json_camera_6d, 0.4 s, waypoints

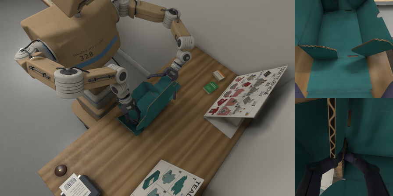R -62 127 911, 28 77 57, 66 -59 48, 0, tips 0 -7 145, 0 6 145. L 75 -51 1012, -55 79 26, -76 -61 24, 126, tips 0 102 126, 0 -102 129. Base. Camera 1755, 8 -46 -88
{"right": {"position": [-0.062, 0.127, 0.911], "rotation": [-0.702, -0.240, 0.670, 0.655, -0.585, 0.478], "gripper": 0.000, "thumb": [0.000, -0.007, 0.145], "index": [0.000, 0.006, 0.145]}, "left": {"position": [0.075, -0.051, 1.012], "rotation": [-0.347, 0.065, -0.936, -0.757, -0.609, 0.239], "gripper": 0.126, "thumb": [0.000, 0.102, 0.126], "index": [0.000, -0.102, 0.129]}, "base": [0.000, 0.000, 0.000]}

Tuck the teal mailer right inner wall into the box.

{"right": {"position": [-0.063, 0.129, 0.917], "rotation": [-0.710, -0.247, 0.659, 0.651, -0.587, 0.482], "gripper": 0.000, "thumb": [0.000, 0.015, 0.132], "index": [0.000, -0.024, 0.126]}, "left": {"position": [0.052, -0.017, 1.020], "rotation": [-0.347, 0.065, -0.935, -0.758, -0.607, 0.240], "gripper": 0.126, "thumb": [0.000, 0.101, 0.127], "index": [0.000, -0.102, 0.129]}, "base": [0.000, 0.000, 0.000]}
